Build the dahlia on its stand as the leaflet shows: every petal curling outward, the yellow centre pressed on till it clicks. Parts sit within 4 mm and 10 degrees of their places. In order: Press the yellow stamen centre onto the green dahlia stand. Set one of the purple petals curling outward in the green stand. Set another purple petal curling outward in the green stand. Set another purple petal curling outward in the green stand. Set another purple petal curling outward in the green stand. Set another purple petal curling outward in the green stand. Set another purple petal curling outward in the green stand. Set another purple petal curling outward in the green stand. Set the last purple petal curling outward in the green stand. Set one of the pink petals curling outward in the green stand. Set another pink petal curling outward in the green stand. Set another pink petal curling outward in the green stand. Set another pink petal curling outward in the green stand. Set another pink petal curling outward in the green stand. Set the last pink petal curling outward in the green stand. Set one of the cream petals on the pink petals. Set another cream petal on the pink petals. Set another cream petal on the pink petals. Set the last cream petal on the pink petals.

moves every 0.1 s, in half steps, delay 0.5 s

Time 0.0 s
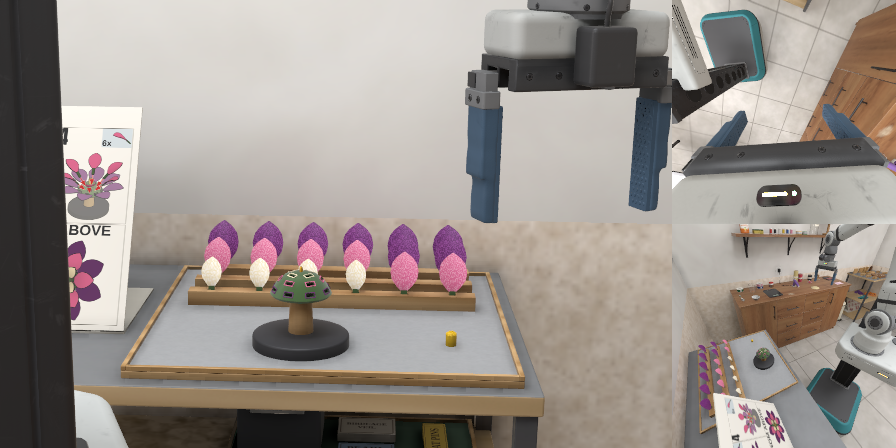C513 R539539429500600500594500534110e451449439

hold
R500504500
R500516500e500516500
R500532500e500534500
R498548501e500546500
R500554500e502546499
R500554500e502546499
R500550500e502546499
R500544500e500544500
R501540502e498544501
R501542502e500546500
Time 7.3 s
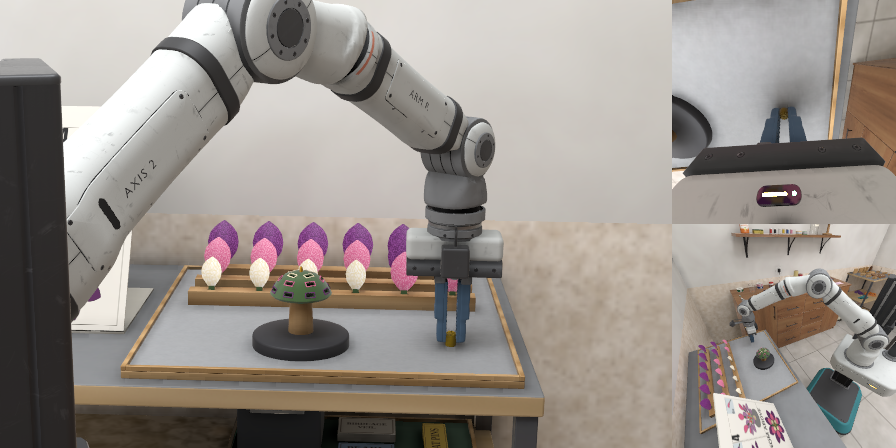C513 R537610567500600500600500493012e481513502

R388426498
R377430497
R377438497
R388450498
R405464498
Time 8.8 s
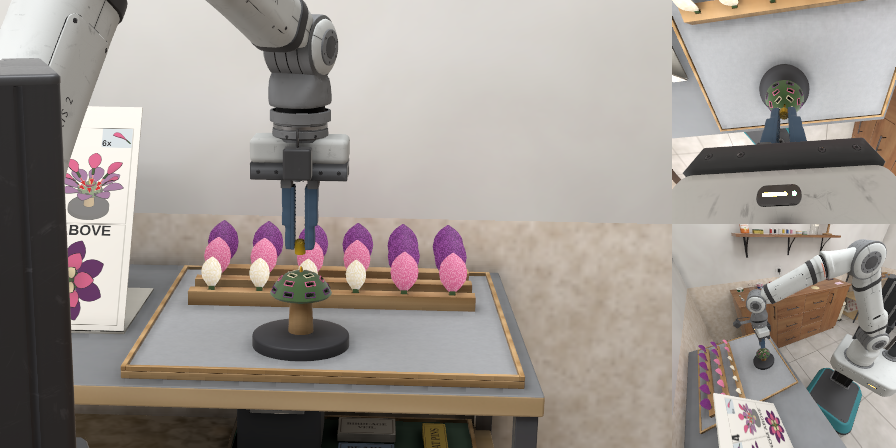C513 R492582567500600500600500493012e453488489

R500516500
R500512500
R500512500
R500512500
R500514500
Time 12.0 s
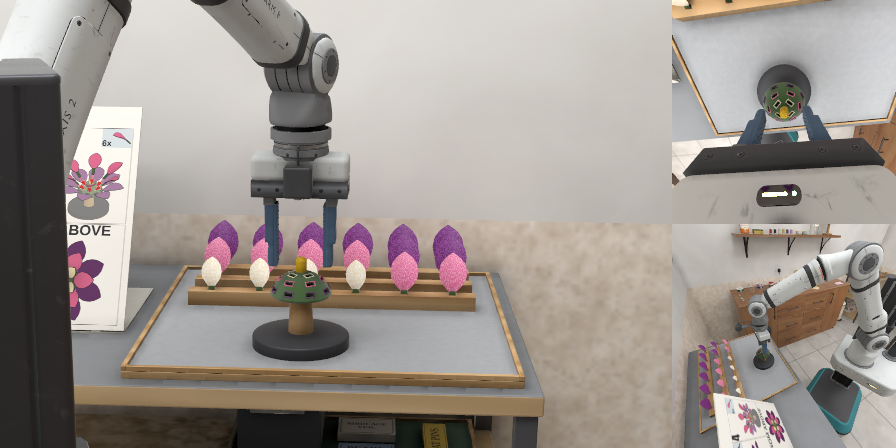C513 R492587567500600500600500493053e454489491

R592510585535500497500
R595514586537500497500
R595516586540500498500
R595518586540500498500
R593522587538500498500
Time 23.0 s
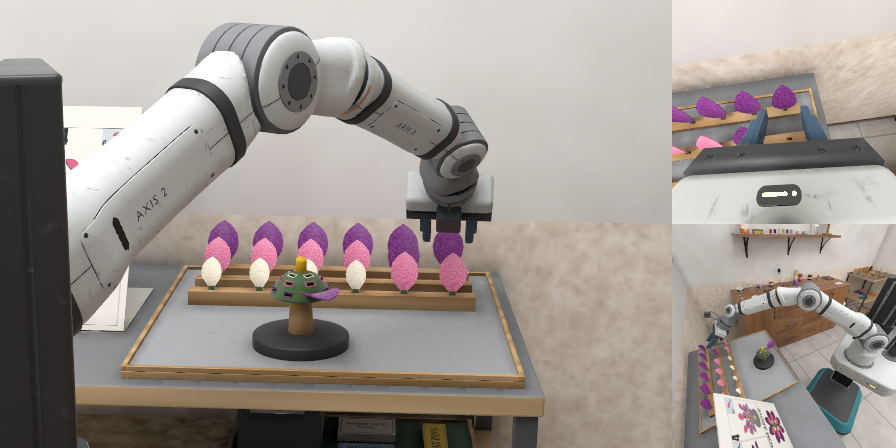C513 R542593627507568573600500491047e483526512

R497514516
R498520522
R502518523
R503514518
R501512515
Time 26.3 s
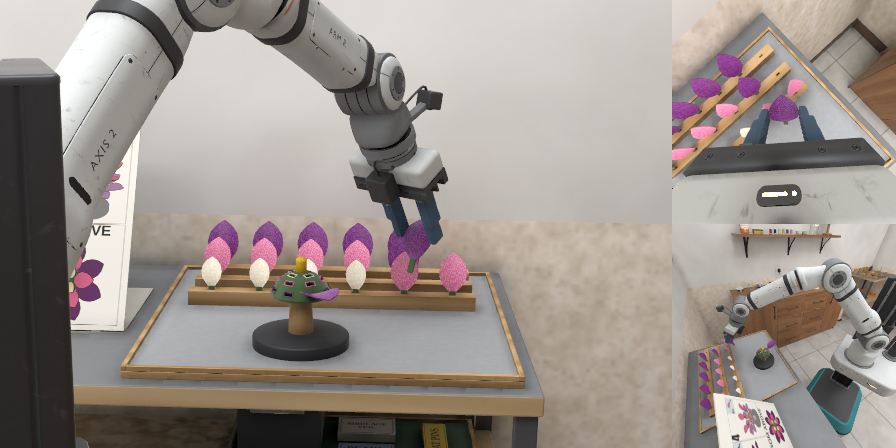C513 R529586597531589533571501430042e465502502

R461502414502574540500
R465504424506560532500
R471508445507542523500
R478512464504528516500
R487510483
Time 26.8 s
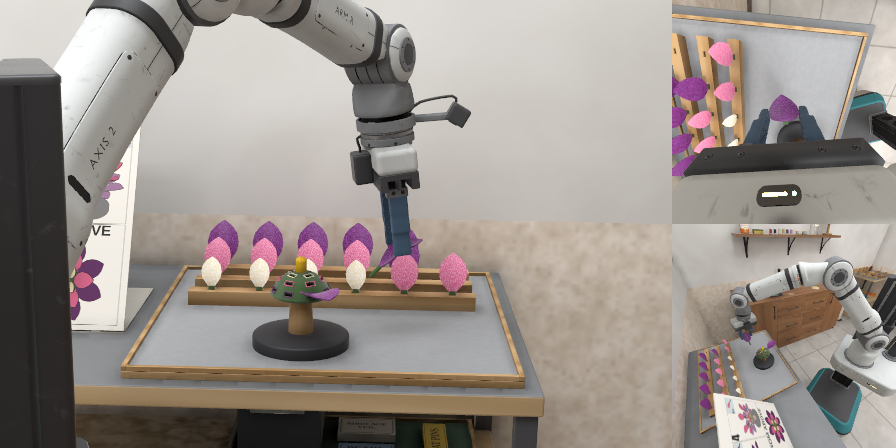C513 R521585575509600501506501400042e466500499

R495504493
R500500500500500500500
hold
R500500500
R498500501
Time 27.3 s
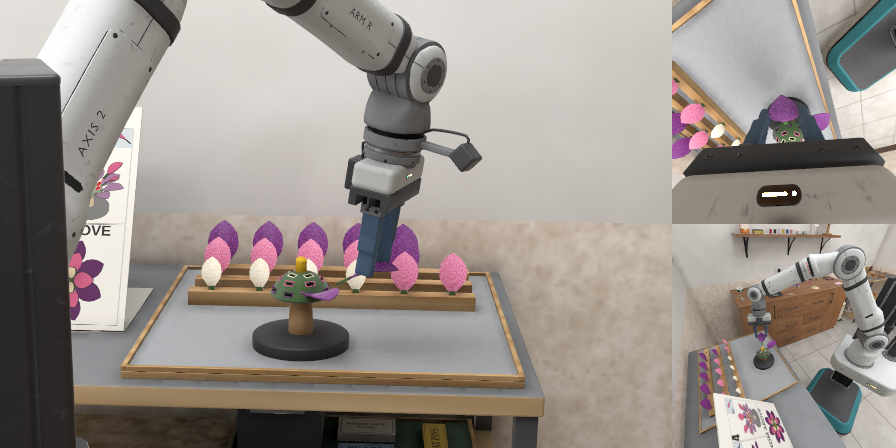C513 R512587559485599507458500409042e466492487

R494502502497502497500
R493506503496504495500
R491506504
R491506504499502498500
R491506504
R491506504
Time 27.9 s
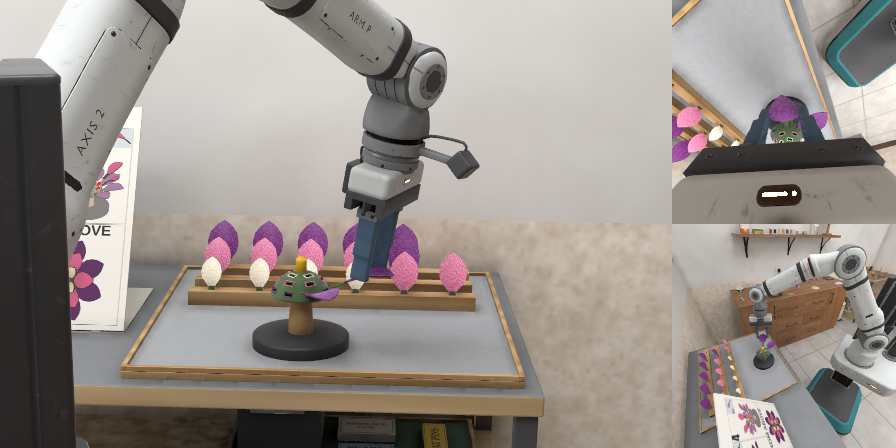C513 R511587558485599506457499410042e466492488

R491504504
R487506505
R498500501500500500500
hold
hold
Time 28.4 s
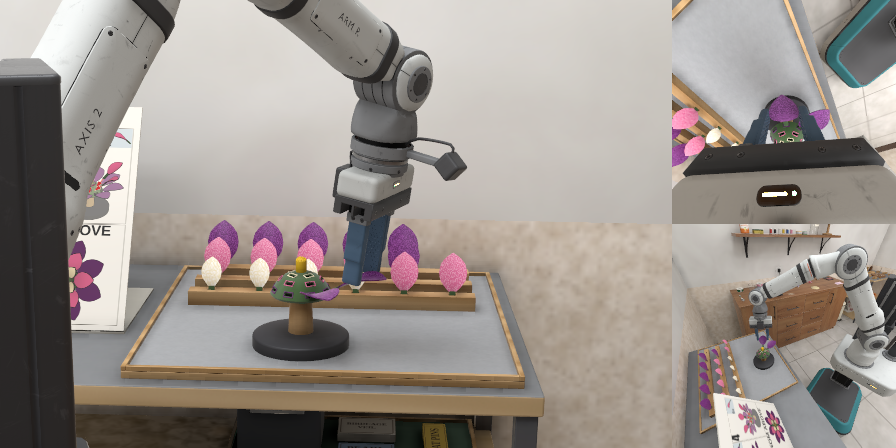C513 R510588559487599505456499410042e465492488

hold
hold
hold
R500502500499500503500
hold
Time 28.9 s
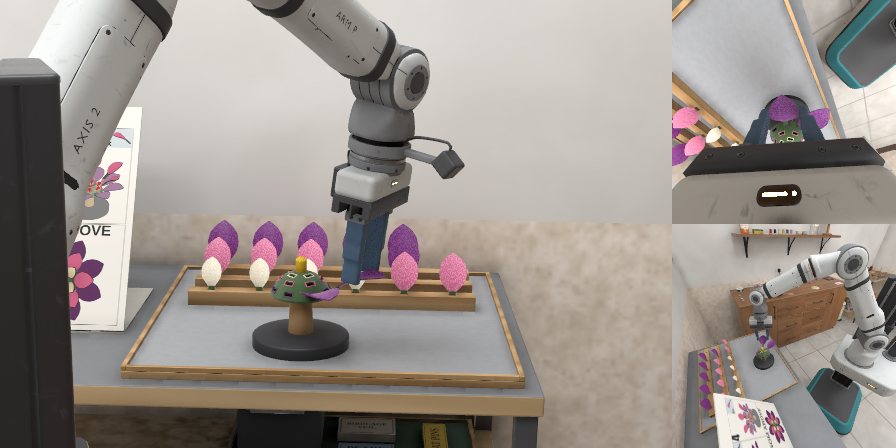C513 R509588559488599505456499410042e464492488

R502502499499498503500
R500500500
R498502501
R494502502
R491504504
R488508507
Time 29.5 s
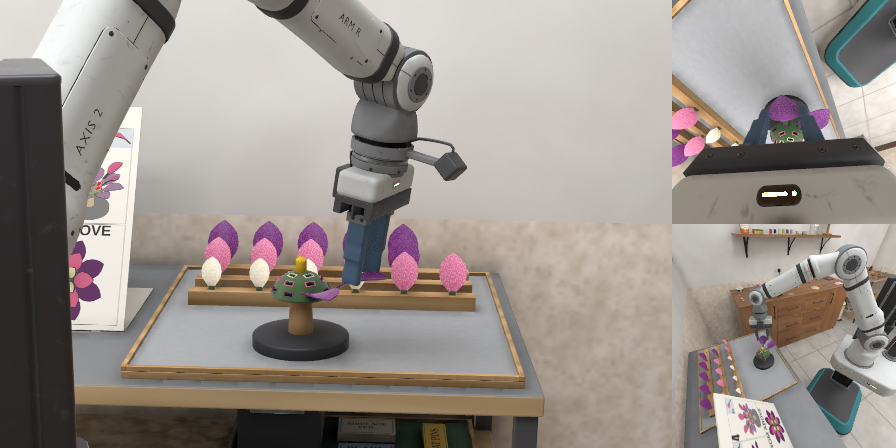C513 R510588559486599505456498410042e465492488

R498500501500500500500
hold
hold
hold
hold
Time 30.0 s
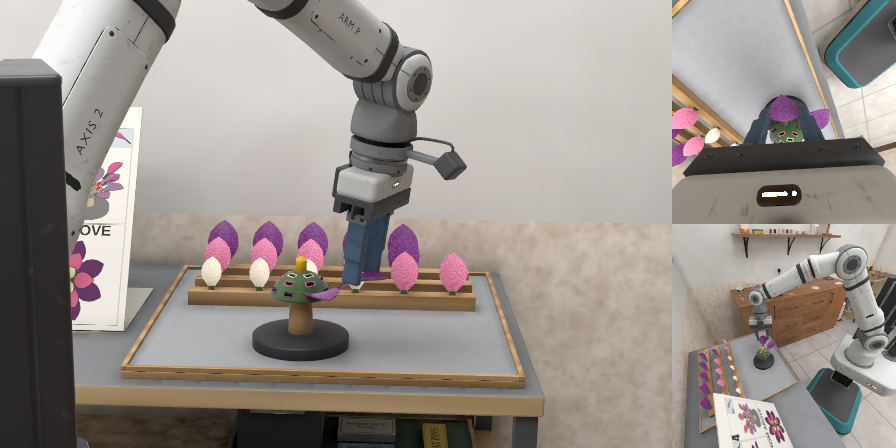C513 R510588559487599504456498410042e465492489

hold
hold
R502500499498500501500
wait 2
R498502501
R496502501
R493504503
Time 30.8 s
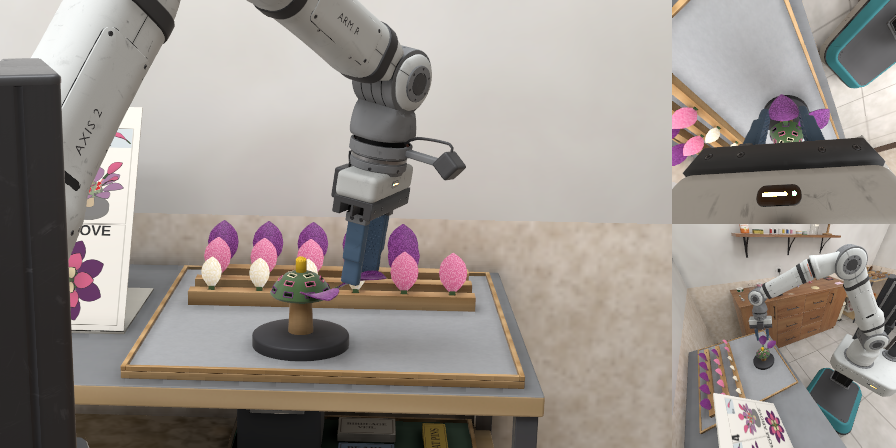C513 R509588559487599504456498410042e465492489

R489506504
R485508506
R498500501500500500500
hold
hold
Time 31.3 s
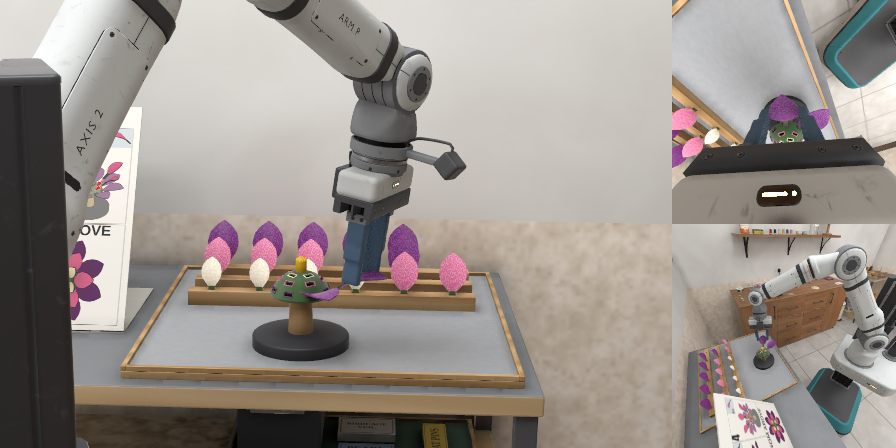C513 R509588559487599504456497410042e465492489

hold
R500500500
hold
R502500499
R504498499501498502500
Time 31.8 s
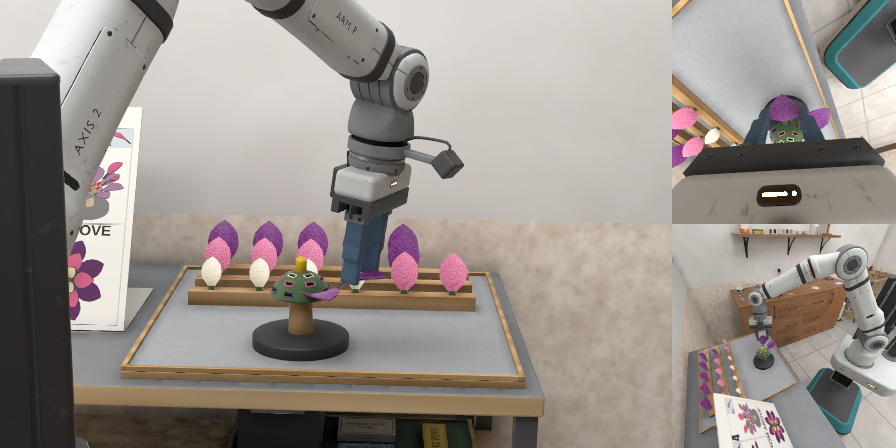C513 R509588559488599504456498410042e465492489

R506498498
R506498498500500500500
hold
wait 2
R500498500501498502500
hold
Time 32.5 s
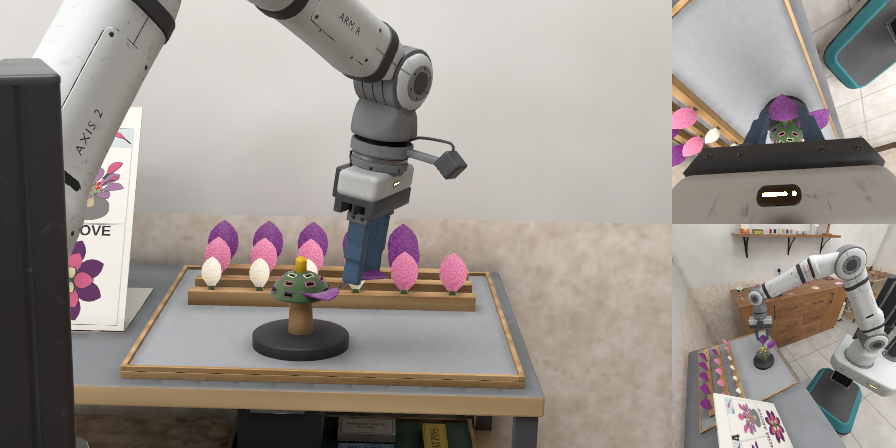C513 R510588559487599504457498410042e465492489

R498500501500498504500
R493502503
R491504504
R491504504
R491506504
R491506505
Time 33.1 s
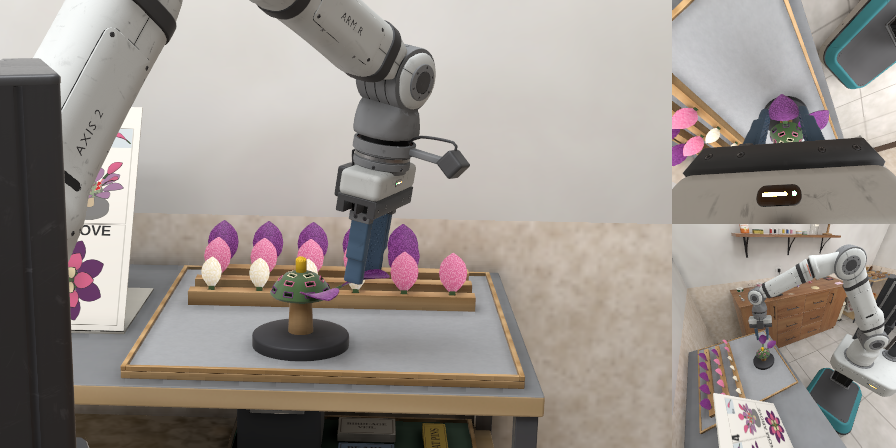C513 R510588559486599504457498410042e465492489

R491506504
R491506504
R493504503
hold
hold
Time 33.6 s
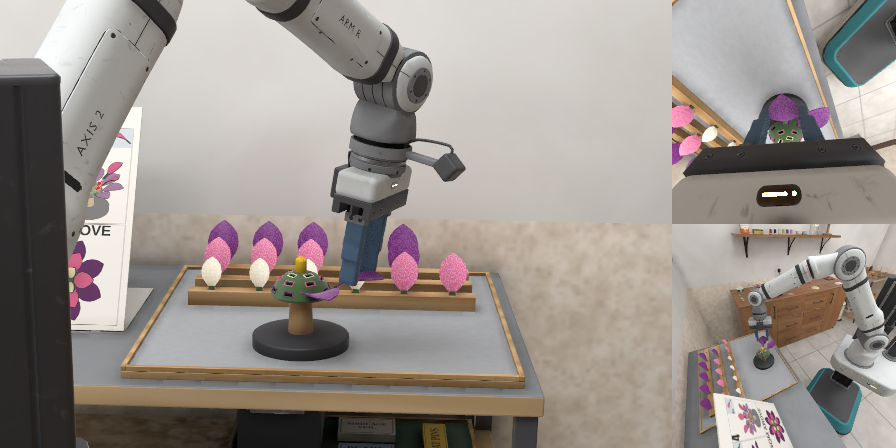C513 R508589560485599504458497409042e465493489

R500500500500500500510
R500500500500500500505
hold
hold
hold
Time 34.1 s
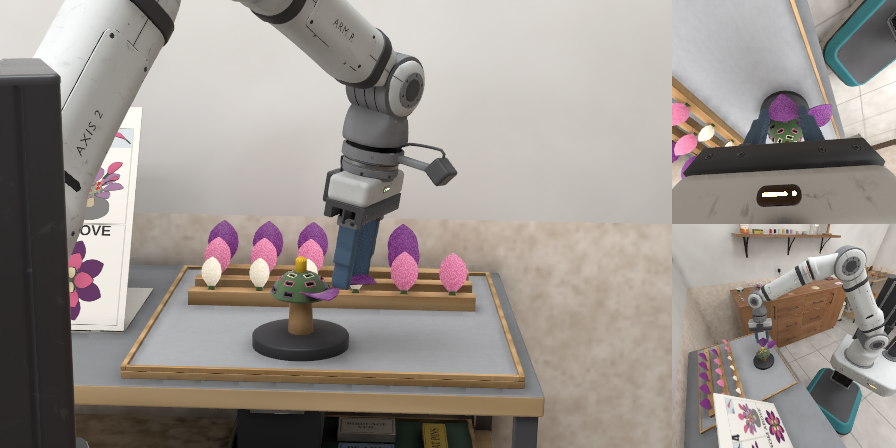C513 R506590561485599503458497409042e465493490

R502488499
R504472499499498498500
R509456512500486494500
R515448528497466486500
R524454553496444478500
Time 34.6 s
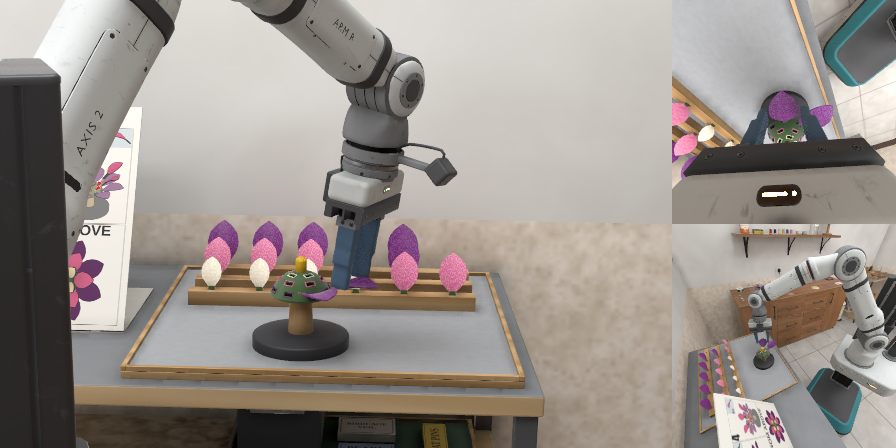C513 R506590561485599503458497409047e465493490

R530468574496428472500
R532486584500420466500
R531498587504416464500
R529504583511414466500
R529508581515412466500
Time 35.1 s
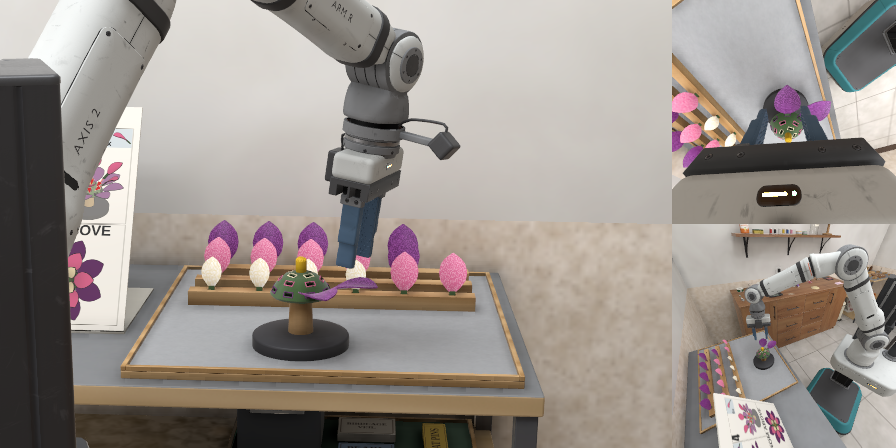C513 R508583563489599501467498406047e464493490

R526514580520412469500
R524516581524412472500
R526522580528416477500
R528528579532418482500
R524532574531424486500
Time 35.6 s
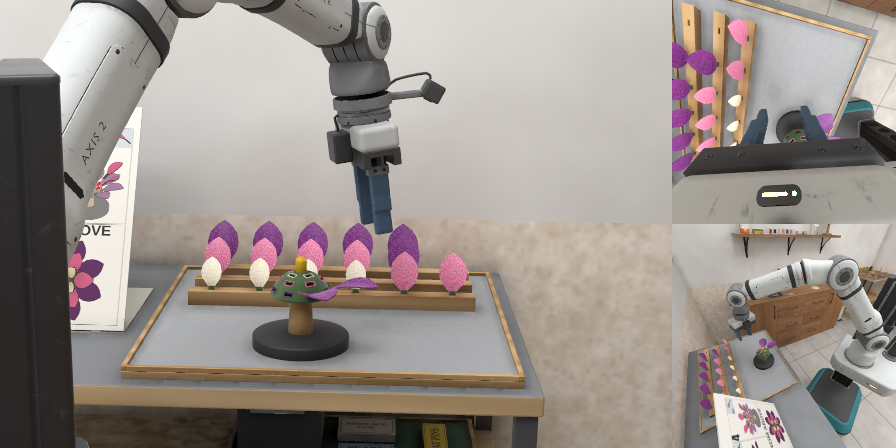C513 R516579583516599504533498406047e462499501

R522536569529434491500
R518538558522448496500
R513536540516464498500
R507526523510478498500
hold
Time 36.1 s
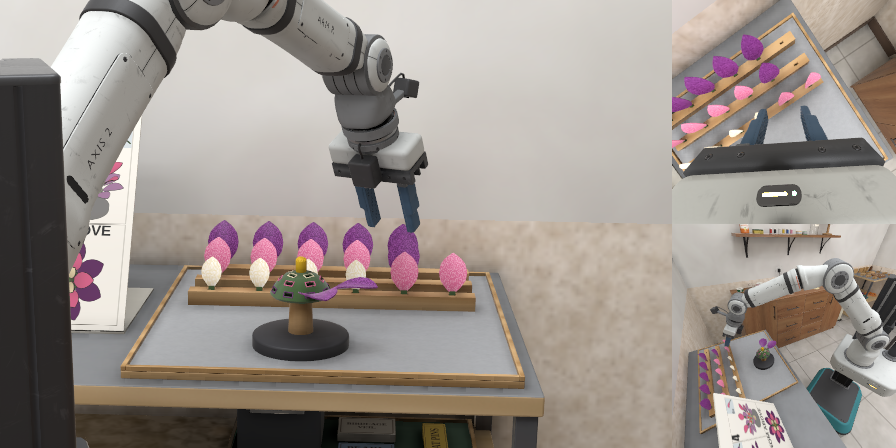C513 R523585605520589542591499459047e467504504

R501502502503498501500
hold
hold
R501508504500500500506
R504516509
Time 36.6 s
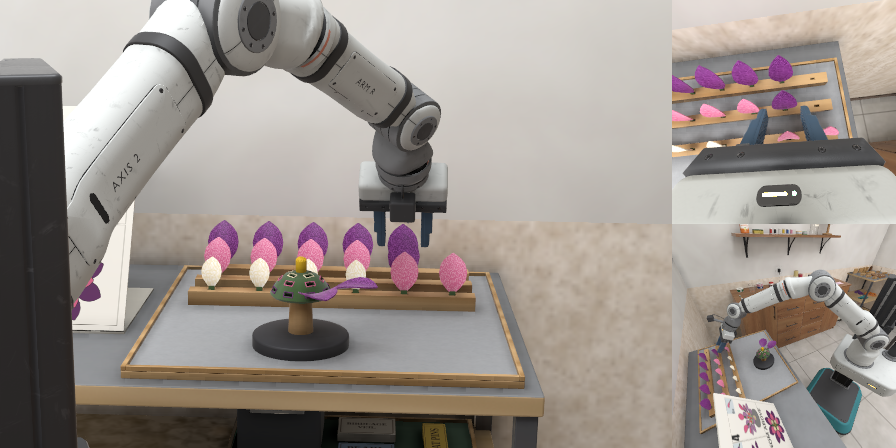C513 R526592615505581558600499493047e473512508

R504522516
R503522518
R501518515
R500516511
R500508506
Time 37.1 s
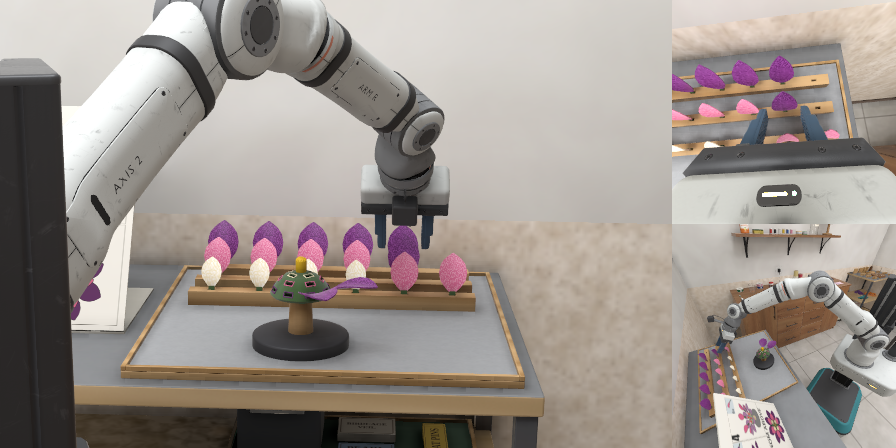C513 R526593616504580559600499494047e474513508

hold
hold
hold
R500498500500500500486
hold
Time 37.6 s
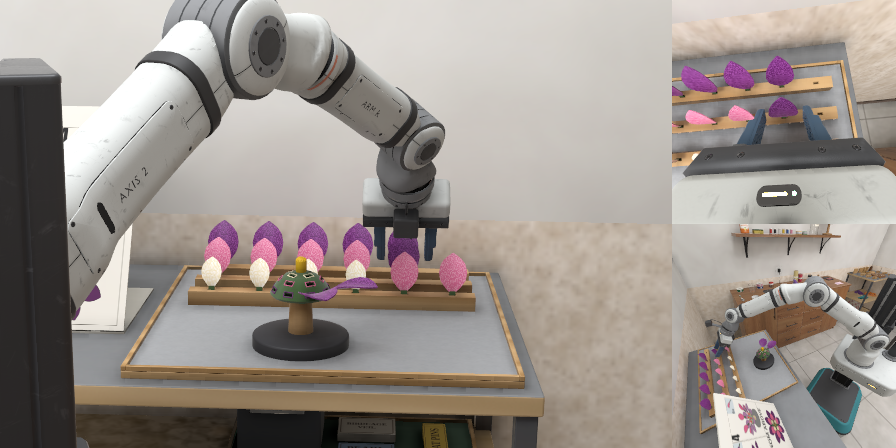C513 R526598619504581559600499494053e475518511

hold
hold
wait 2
R500498500
R500482500
R499460498498502501500
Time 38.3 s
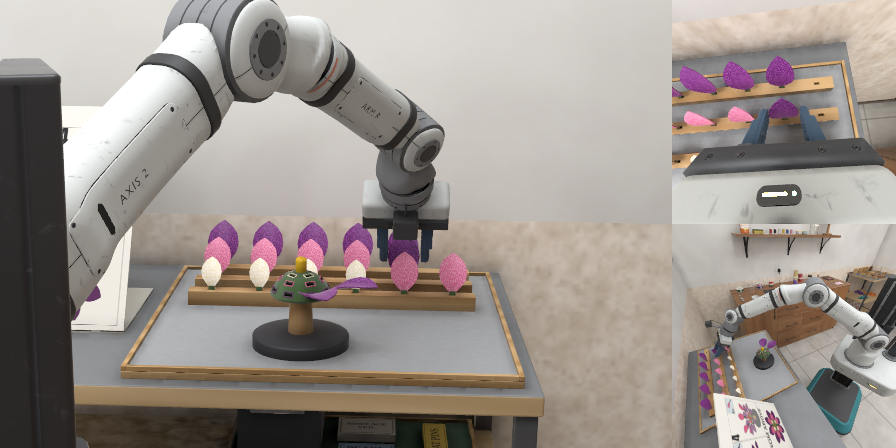C513 R526599620504581559600499494043e475519512

R498434494488514502500
R497420486475526503500
R494414468462542508500
R491418443453554511500
R488438419448562520500
R483464404447564524500
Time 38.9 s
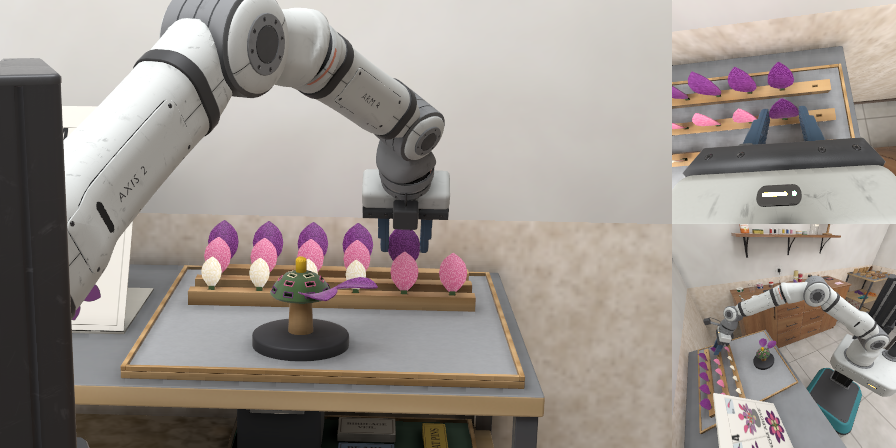C513 R526592619505582557600500491042e474516511

R482492396450564532500
R478510397452564537500
R474526399458562542500
R470540404463558544500
R468544416473550540500
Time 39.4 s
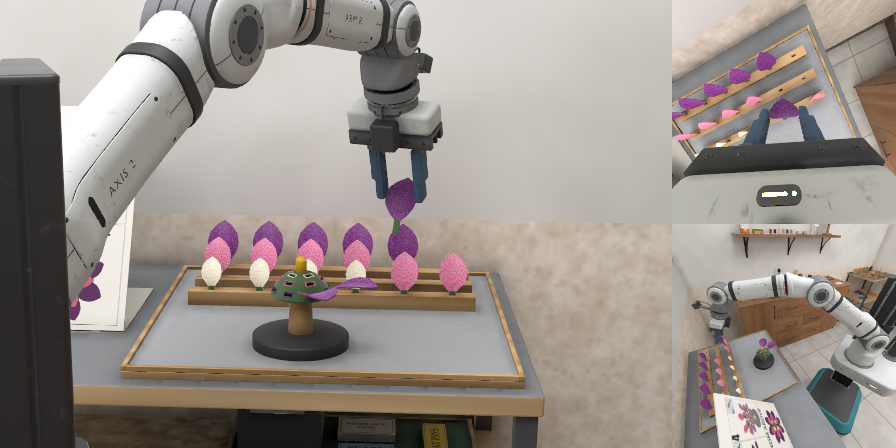C513 R524574604511598518585500448042e470516513

R468546433481540535500
R471542458488528524500
R478532476493518515500
R488520490497510508500
hold
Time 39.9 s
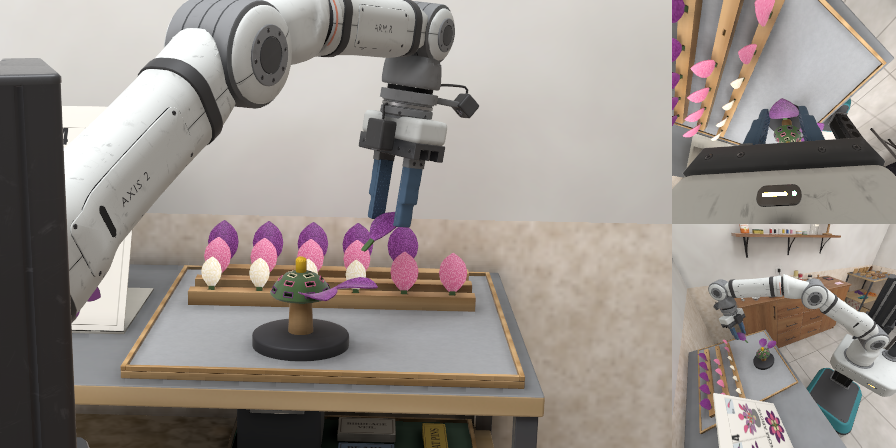C513 R518579583482598488552499415042e476520513

hold
hold
hold
R497500499
R495504498
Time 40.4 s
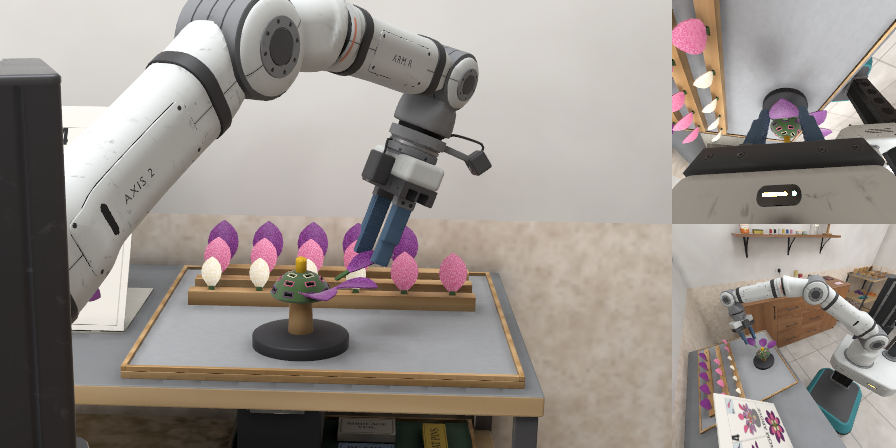C513 R513587575464592486535499406042e479518509

R492506495
R492506495499500498500
R490504495
R490504495
R490504495
R492504495
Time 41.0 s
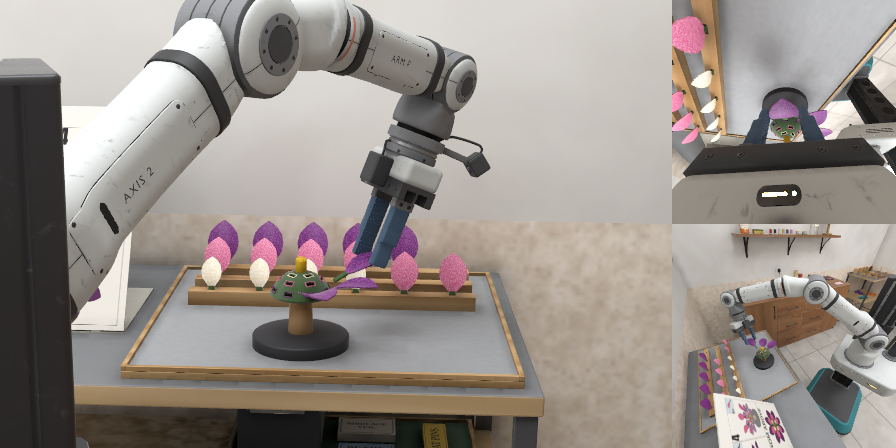C513 R512588574464592486535499406042e478517509

R490506495
R490506495
R490506495
hold
hold
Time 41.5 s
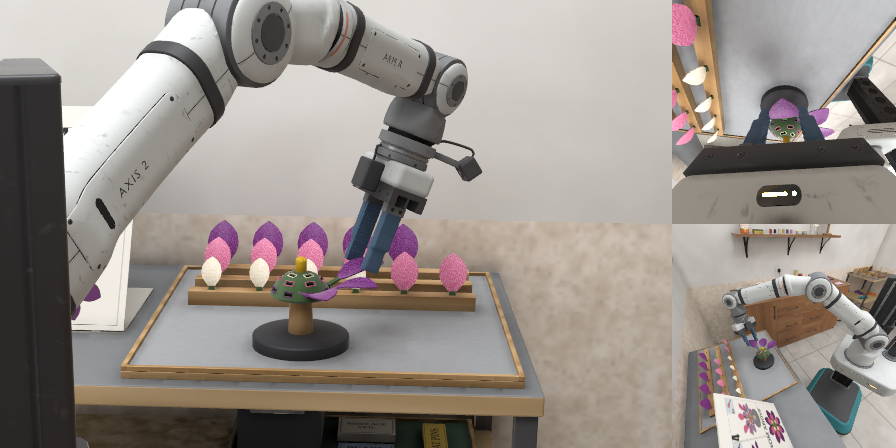C513 R510589573465593486535499406042e477514508

R499500498498500501510
R499500498500500500505
hold
hold
hold
